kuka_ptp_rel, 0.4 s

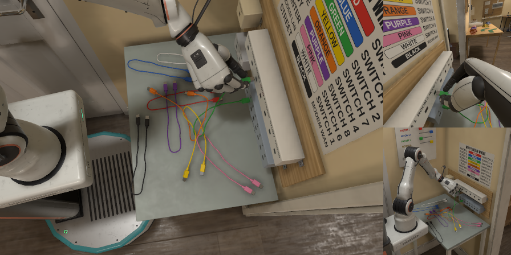R joints -27 25 113 127 -70 25, 678 64 244, 69 -9 -72, -9 -100 4, 1, tips 22 50 177, 22 82 178, 9 63 90, -14 60 81, -31 59 73. Torso joints 556. Camera 451 -270 920, 7 32 -95, 97 -24 -1

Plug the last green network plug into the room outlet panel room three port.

PTP_REL {A1 -0.05, A2 0.22, A3 -0.35, A4 0.39, A5 -0.46, A6 -0.51}
GRIP(0.6)
SET_thumb({thumb_x 0.3, thumb_y -1.0, thumb_z -0.3})
SET_middle({middle_x 0.0, middle_y -0.5, middle_z 1.4})
